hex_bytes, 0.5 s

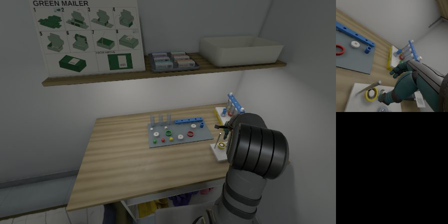R 325 565 486, 0 100 1, 39 -1 92, 54, tips 12 6 105, 18 73 105, 3 73 105. Base. Camera 709, 0 64 77, 100 0 0

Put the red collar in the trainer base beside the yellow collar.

CDE8F18468087FC5D9521800800800800800800800800800800800800
